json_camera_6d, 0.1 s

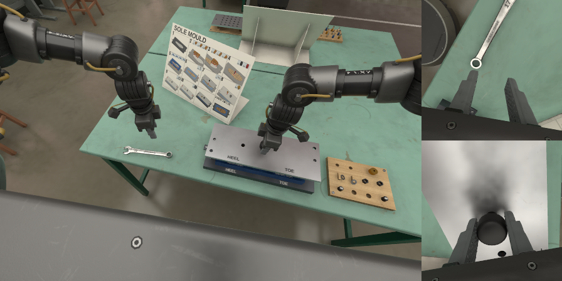R 196 22 694, -4 51 86, -25 83 -50, 35. L -207 -37 685, 0 52 85, -14 -84 52, 38. Base. Head 9 59. Camera 1512, 0 -52 -85
{"right": {"position": [0.196, 0.022, 0.694], "rotation": [0.967, 0.236, -0.096, -0.252, 0.828, -0.501], "gripper": 0.035}, "left": {"position": [-0.207, -0.037, 0.685], "rotation": [-0.991, 0.116, -0.071, -0.136, -0.845, 0.518], "gripper": 0.038}, "base": [0.000, 0.000, 0.000], "head": [0.155, 1.021]}

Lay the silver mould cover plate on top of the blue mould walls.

{"right": {"position": [0.196, 0.026, 0.700], "rotation": [0.967, 0.237, -0.095, -0.252, 0.829, -0.500], "gripper": 0.000}, "left": {"position": [-0.207, -0.036, 0.684], "rotation": [-0.991, 0.117, -0.071, -0.136, -0.846, 0.516], "gripper": 0.038}, "base": [0.000, 0.000, 0.000], "head": [0.154, 1.021]}
